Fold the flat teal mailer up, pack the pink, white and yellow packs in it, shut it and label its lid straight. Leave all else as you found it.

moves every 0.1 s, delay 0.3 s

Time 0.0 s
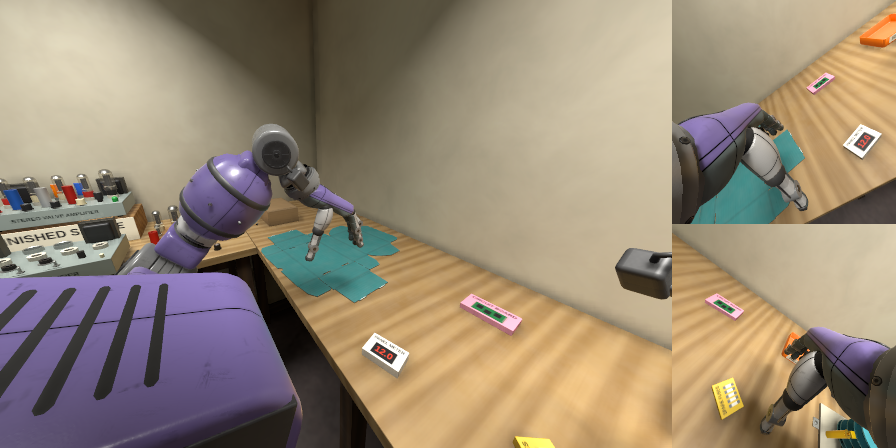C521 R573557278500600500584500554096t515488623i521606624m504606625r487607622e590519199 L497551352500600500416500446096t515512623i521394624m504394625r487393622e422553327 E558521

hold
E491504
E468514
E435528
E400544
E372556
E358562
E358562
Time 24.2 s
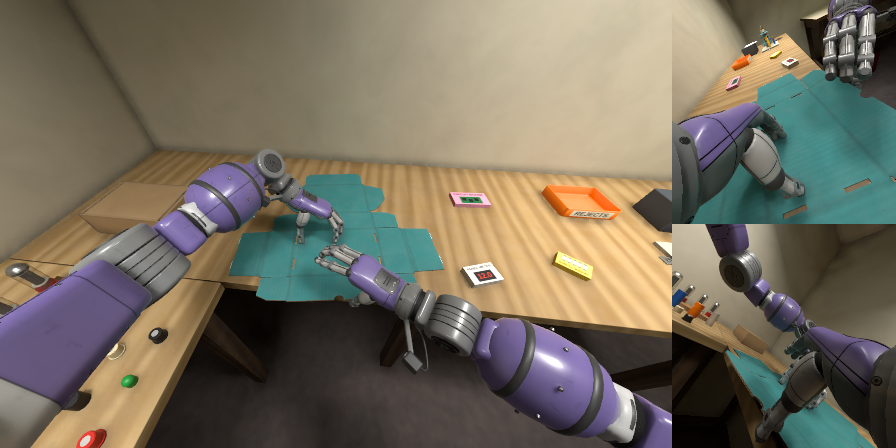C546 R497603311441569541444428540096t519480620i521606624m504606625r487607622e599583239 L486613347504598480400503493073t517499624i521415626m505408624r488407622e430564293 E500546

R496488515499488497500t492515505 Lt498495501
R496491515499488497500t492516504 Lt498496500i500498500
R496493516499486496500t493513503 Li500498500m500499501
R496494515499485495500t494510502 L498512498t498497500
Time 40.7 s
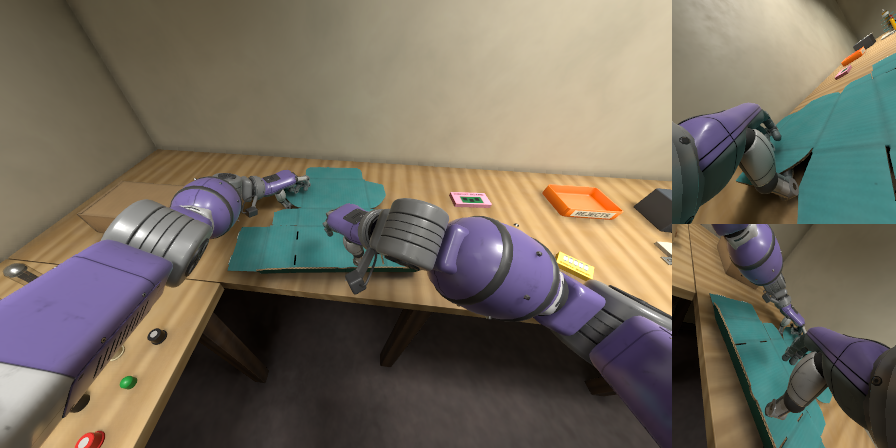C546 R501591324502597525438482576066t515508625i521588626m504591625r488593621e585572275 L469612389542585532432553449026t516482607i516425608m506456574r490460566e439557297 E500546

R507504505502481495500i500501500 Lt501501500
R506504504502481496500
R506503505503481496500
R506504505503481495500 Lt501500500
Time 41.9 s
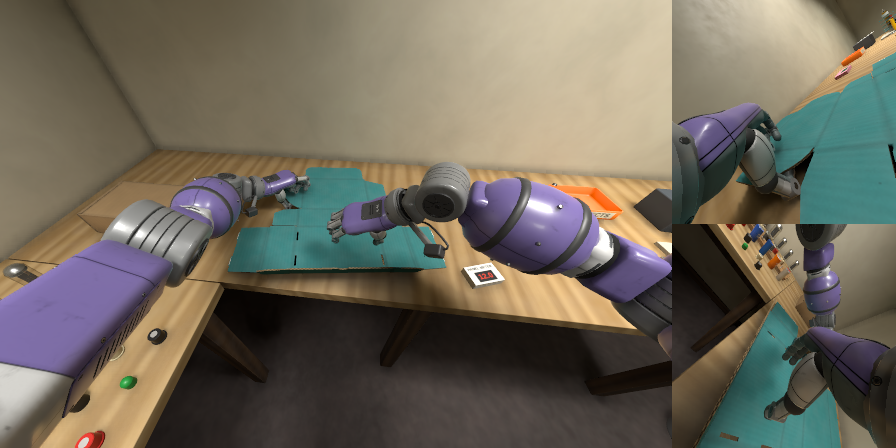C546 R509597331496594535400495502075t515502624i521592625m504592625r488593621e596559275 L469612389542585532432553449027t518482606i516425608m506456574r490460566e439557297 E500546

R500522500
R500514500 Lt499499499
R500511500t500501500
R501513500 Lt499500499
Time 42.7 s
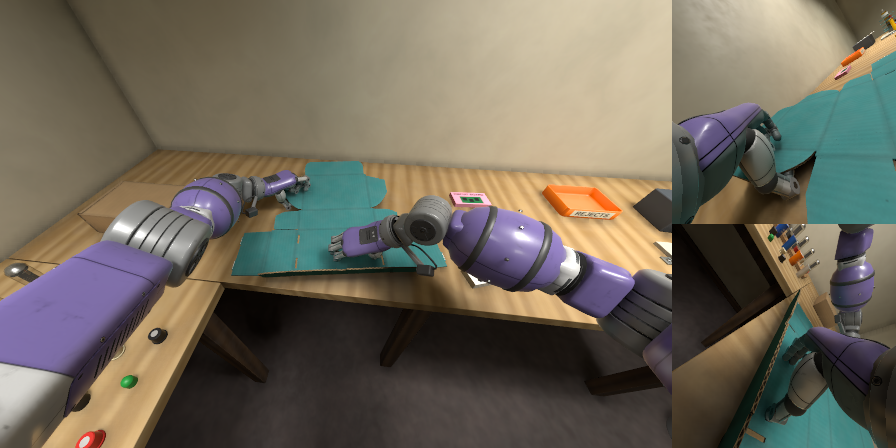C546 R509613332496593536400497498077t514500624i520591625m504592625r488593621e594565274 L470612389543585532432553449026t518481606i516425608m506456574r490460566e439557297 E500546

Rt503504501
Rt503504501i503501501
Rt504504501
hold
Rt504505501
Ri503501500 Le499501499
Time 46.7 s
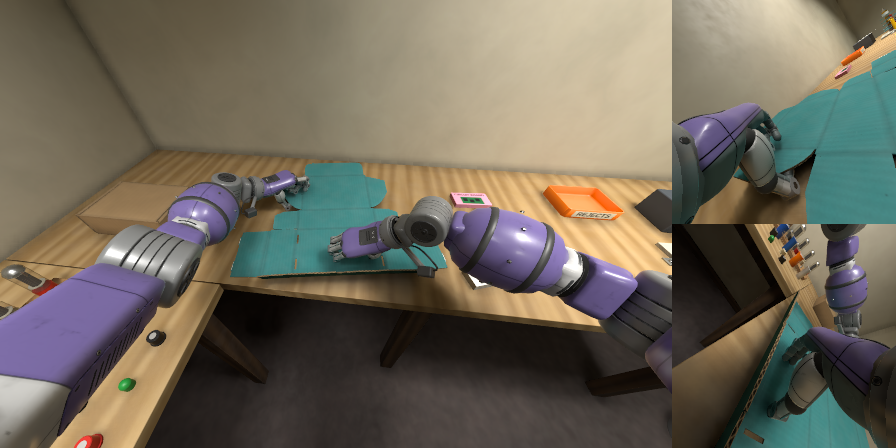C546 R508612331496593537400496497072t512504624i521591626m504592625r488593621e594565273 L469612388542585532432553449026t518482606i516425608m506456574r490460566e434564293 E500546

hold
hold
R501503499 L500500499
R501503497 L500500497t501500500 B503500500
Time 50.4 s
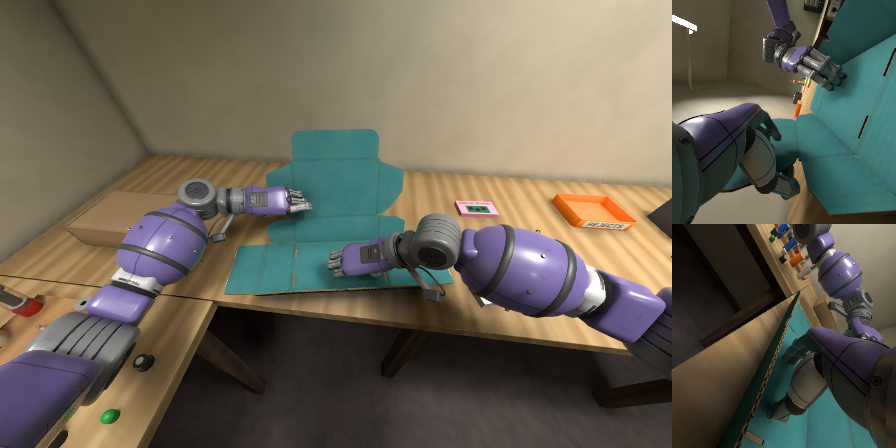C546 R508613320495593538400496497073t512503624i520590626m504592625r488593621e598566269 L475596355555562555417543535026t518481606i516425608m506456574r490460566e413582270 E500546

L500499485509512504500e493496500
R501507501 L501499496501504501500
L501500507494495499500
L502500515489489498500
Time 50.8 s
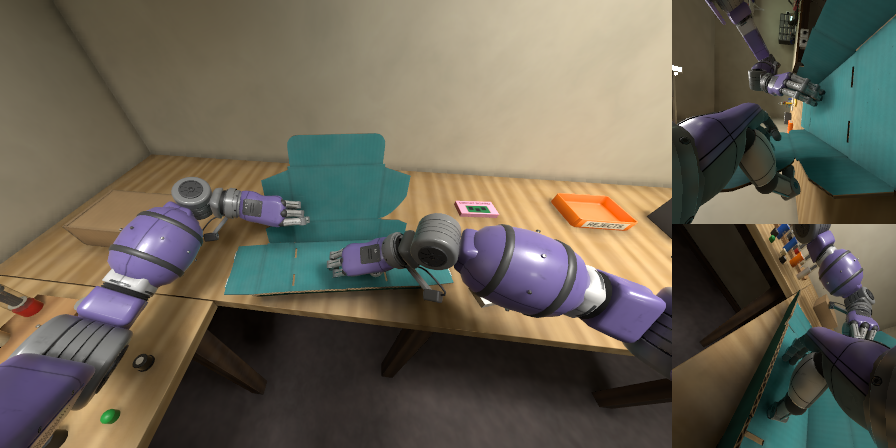C546 R508613320495593538400496497073t512503624i520590626m504592625r488593621e598565268 L474595348563557554424531557027t518482607i516425608m506456574r490460566e411582269 E500546

L502501518488487498500t501499499
L501502519487485496500t501499499
L501504519488484495500
L501505519488484495500t500499499
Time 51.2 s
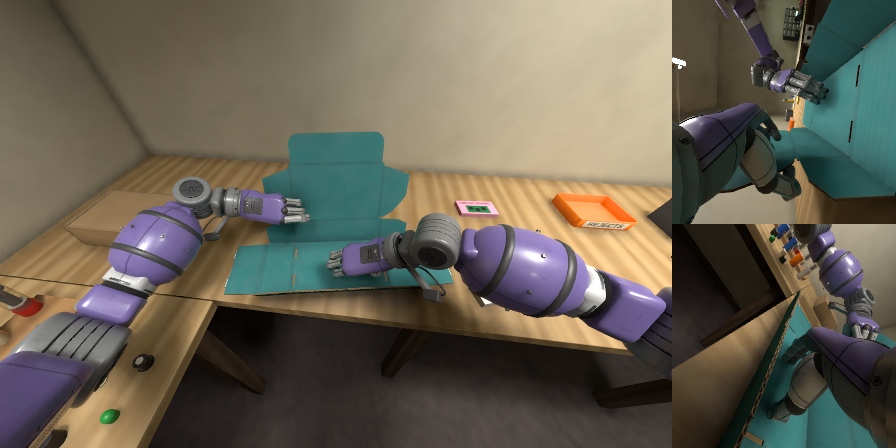C546 R508613320495592538400496497073t512503624i520590626m504592625r488593621e598566269 L474595351560559554421536549027t519483607i516425608m506456574r490460566e411581269 E500546

L500507520488484495500
L499508520489484495500
L499509520490483495500t499499499
L498510519490483496500t498500499
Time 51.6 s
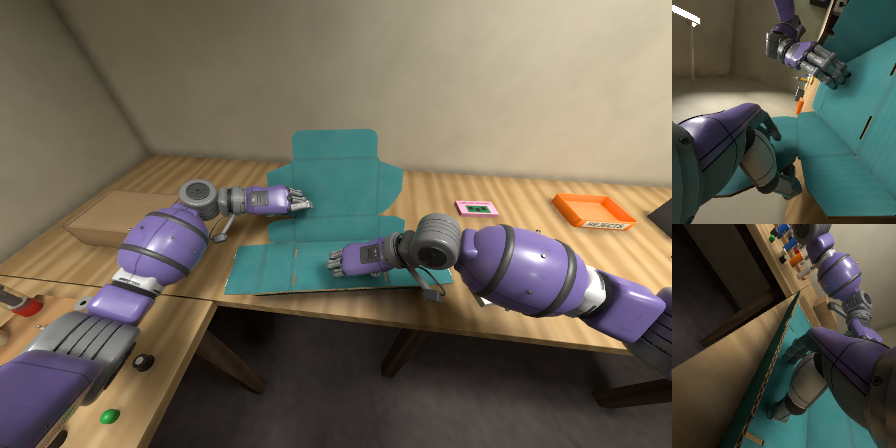C546 R508613320495592538400496497073t512503624i520590626m504592625r488593621e598566269 L474596358553565555416548524026t519482606i516425608m506456574r490460566e413582270 E500546

L498511519490482497500
L497512518489483498500
L494513517488484499500t499501500
L484513512487487500500t500501500e493492503
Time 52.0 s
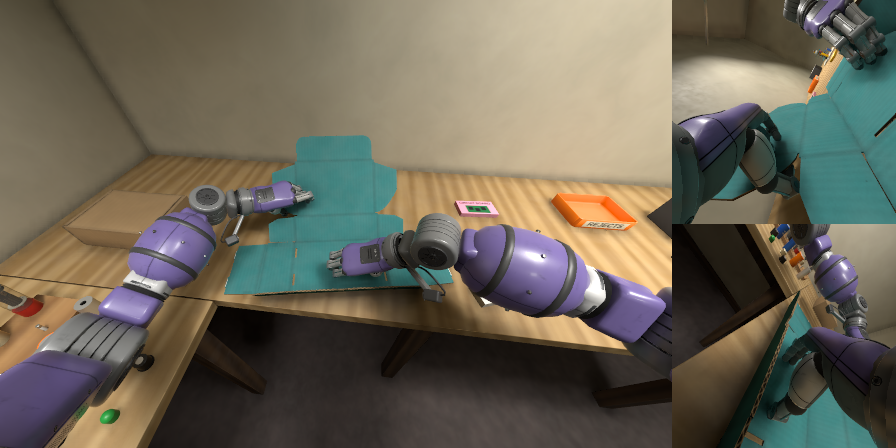C546 R508613321495592538400496497073t512503624i520590626m504592625r488593621e598566269 L474600366544570556417555497025t518481606i516425608m506456574r490460566e415583270 E500546

L474512506487489500500t499501501e486490500
L467505501486489499500
L468497497486489497500
L476488496486489496500
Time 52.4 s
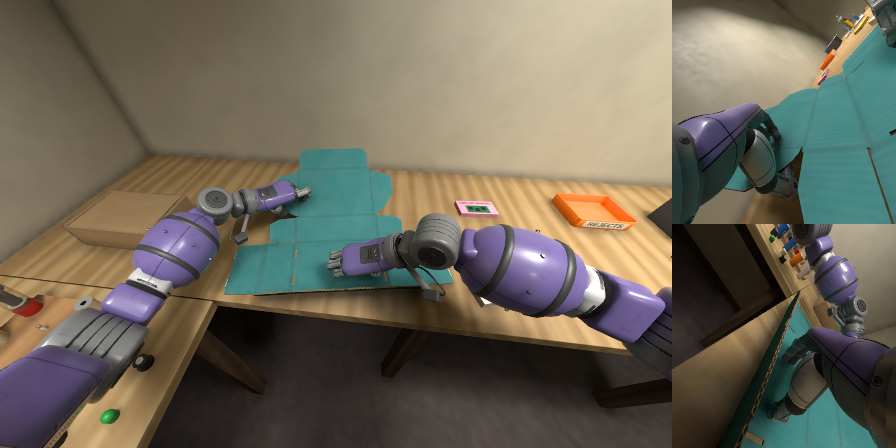C546 R508613321495592538400496497073t512503624i520590626m504592625r488593621e598566269 L469606371534579551420553471026t517481606i516425608m506456574r490460566e415583271 E500546

L483484496485488495500
L487481497485488494500
L487481497486488494500
L489484498488489495500
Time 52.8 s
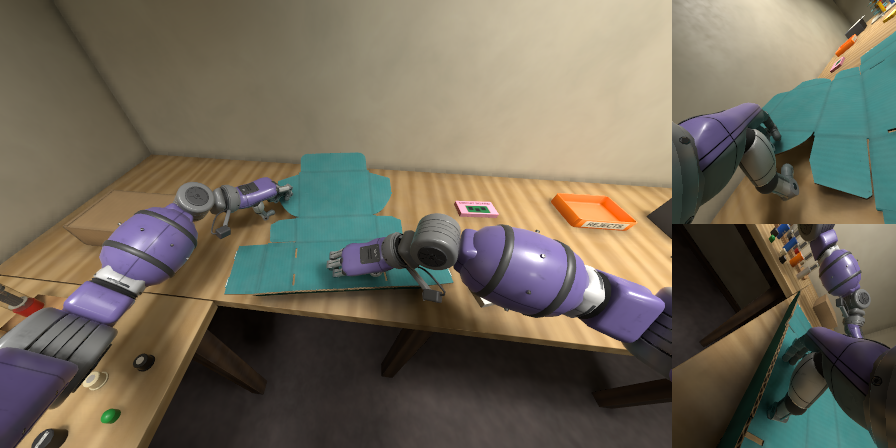C546 R508613321495592538400496497073t512503624i520590626m504592625r488593621e598566269 L458604369530586540429549449026t516482607i516425608m506456574r490460566e407578269 E500546

L491488499490491496500
L495494499
hold
hold
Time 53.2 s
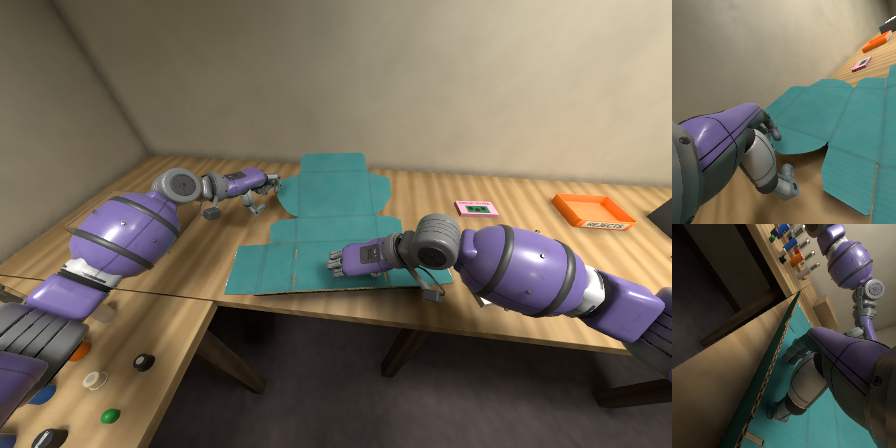C546 R508613321495592538400496497073t512503624i520590626m504592625r488593621e598566269 L453597368531591529442542430026t516482607i516425608m506456574r490460566e401573269 E500546

L501500501500500500500
hold
hold
hold
hold
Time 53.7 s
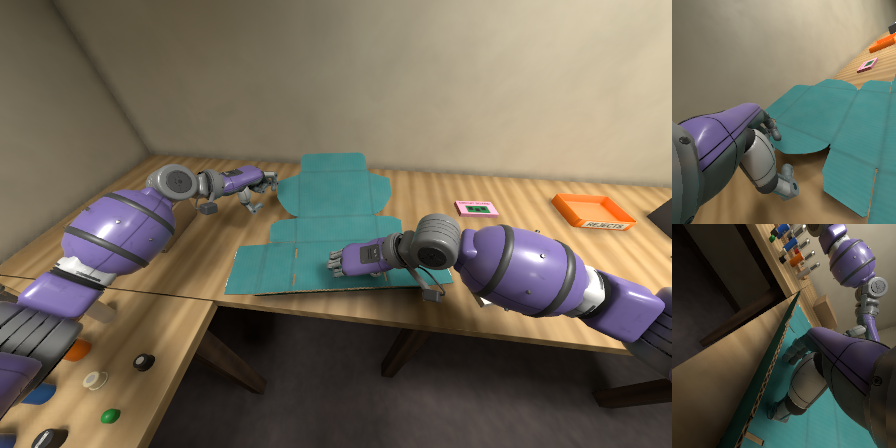C546 R508613321495592538400496497073t512503624i520590626m504592625r488593621e598566269 L452596367532591527444541428026t516482607i516425608m506456574r490460566e400572268 E500546

L500501502
hold
hold
L500501501
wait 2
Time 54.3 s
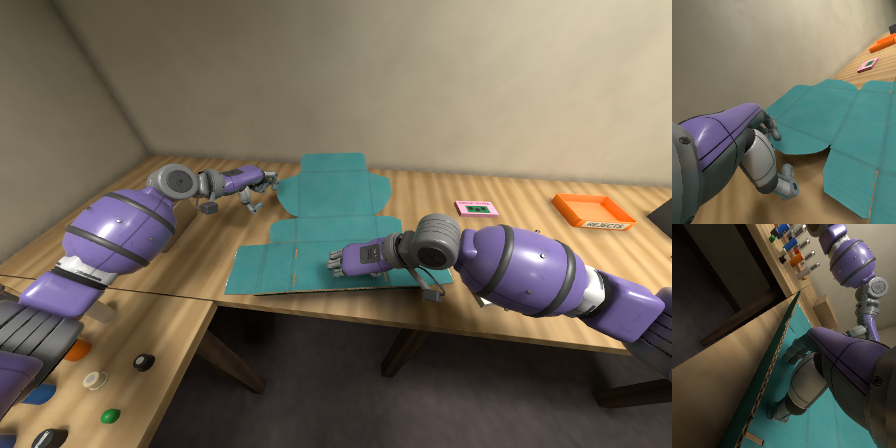C546 R508613321495592538400496497073t512503624i520590626m504592625r488593621e598566269 L452596367532591527444541428026t516482607i516425608m506456574r490460566e400572269 E500546

Lt500500501i500499502
Lt501505508i500493510m500499511r500501505
Lt501514516i501482516m499490532r499498526
Lt499524515i502476513m498461546r497471550
Lt497524507i504483506m498441536r497443547
Lt499515501m499450516r499444525
Lt499506499i503496499r500468506
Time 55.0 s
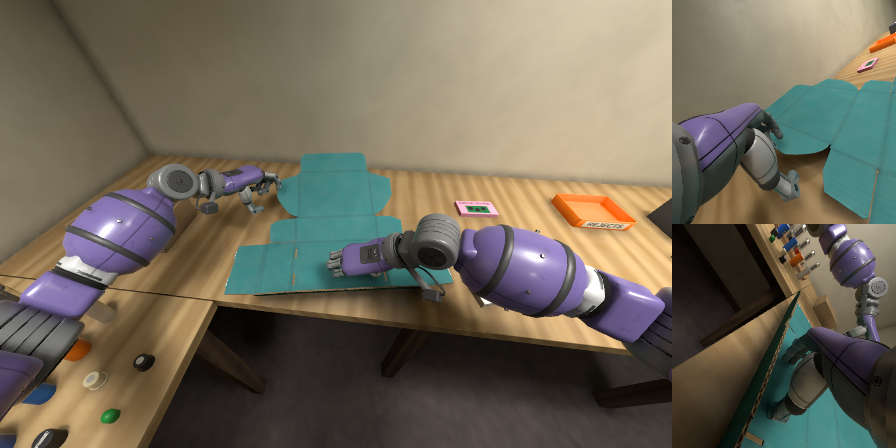C546 R508613321495592538400496497073t512503624i520590626m504592625r488593621e598566269 L452596367532591527444541428046t518492620i516409623m505452599r490461585e400572269 E500546

Lt500502499r500486498
Lr500491498
L499501502499498498500
L497502504497494494500
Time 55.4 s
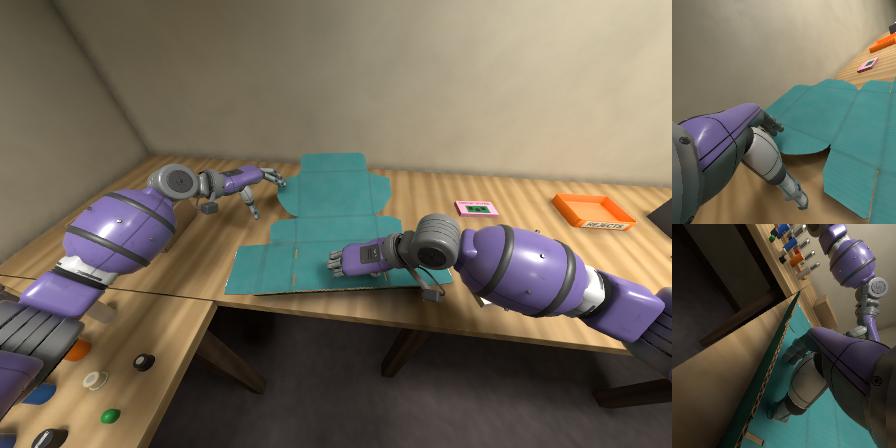C546 R508613321495592538400496497073t512503624i520590626m504592625r488593621e598566269 L452596367532591527444541428096t515511623i521396625m504395626r488401623e400572269 E500546

L495502506496489490500r500499500
L493502507495487489500
L493503507495486488500
L493503508495486487500
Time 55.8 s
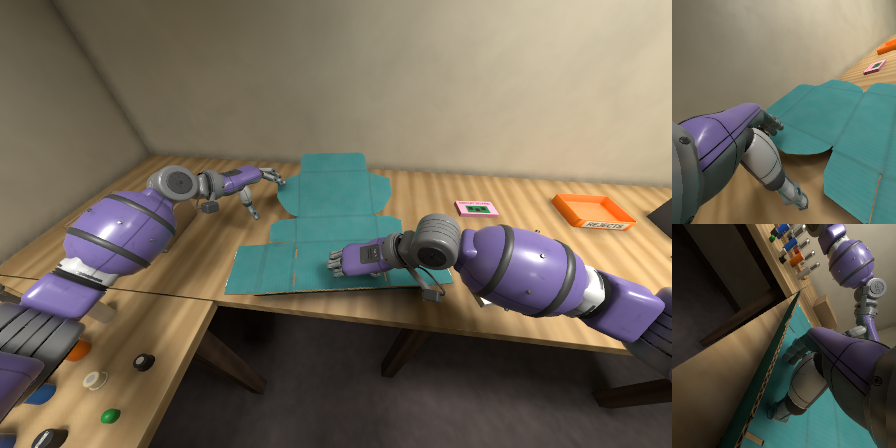C546 R508613321495592538400496497073t512503624i520590626m504592625r488593621e598566269 L451596368535590527451542424096t515512623i521394624m504394626r488394621e401573268 E500546

L493503508495486487500
L493503508495486488500
L493503507494486488500
L494503507495486487500
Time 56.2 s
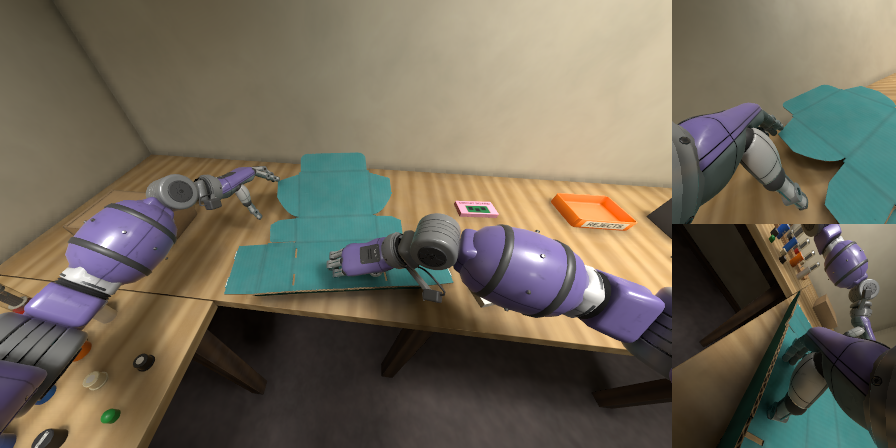C546 R508613321495592538400496497073t512503624i520590626m504592625r488593621e598566269 L449596371545585528474543413096t515512623i521394624m504394626r488393621e401575266 E500546

L493503507495486487500
L494503507495486488500
L494503507495486488500
L494503507495486488500
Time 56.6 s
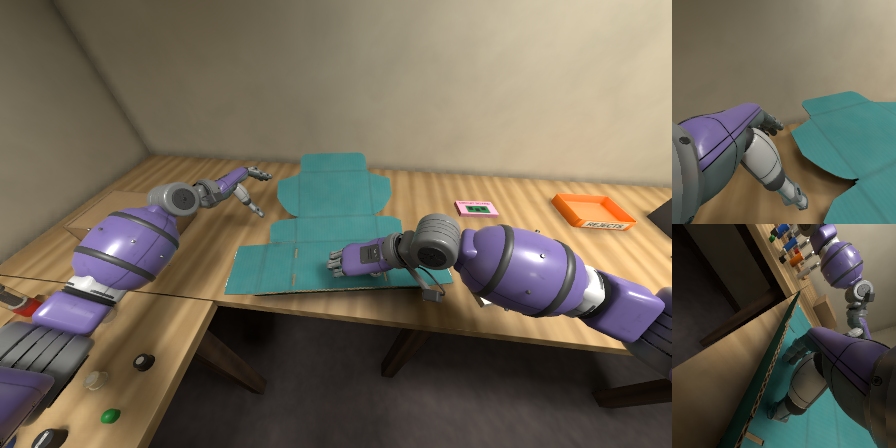C546 R508613321495592538400496497073t512503624i520590626m504592625r488593621e598566269 L446597374554578532499538408096t515512623i521394624m504394626r488393621e403578265 E500546

L496507508495487488500
L499511510495488489500
L509518510496490492500
L522523510
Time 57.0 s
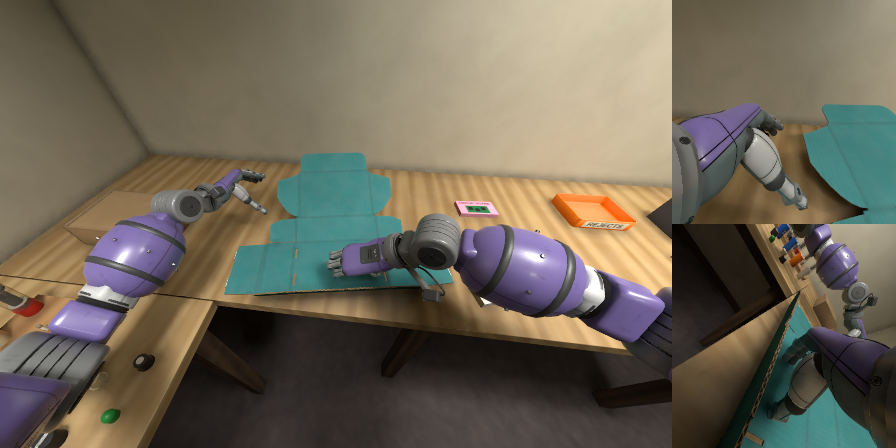C546 R508613321495592538400496497073t512503624i520590626m504592625r488593621e598566269 L444598377560570538524529407096t515512623i521394624m504394626r488393621e406582263 E500546

L532521509
L535512507500500500500
L530500501500502498500
L519489493500506495500
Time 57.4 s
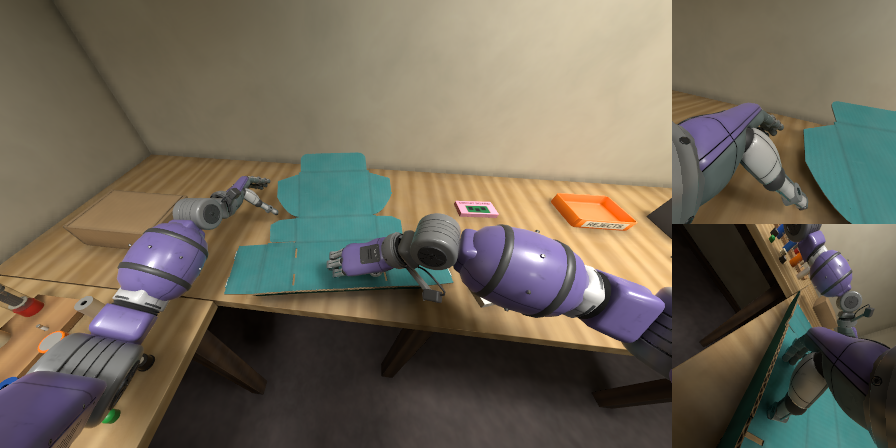C546 R508613321495592538400496497073t512503624i520590626m504592625r488593621e598566269 L450605380562566541536522409096t515512623i521394624m504394626r488393621e414587265 E500546

L512482487500510493500e482493498
L511480485499512493500e477489499
L513482485497513492500t503501500
L515487486493513492500t504501500
